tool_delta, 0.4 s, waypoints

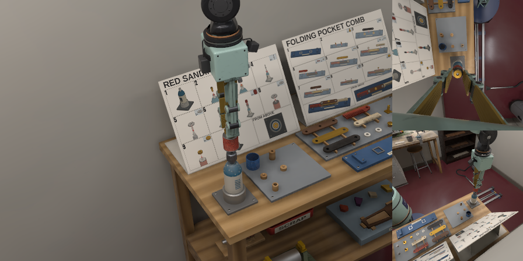R 14 736 1045, 0 100 0, 25 0 -97, 36. Camera 994, -6 58 81, 100 10 0

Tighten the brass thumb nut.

R500500501500500449500
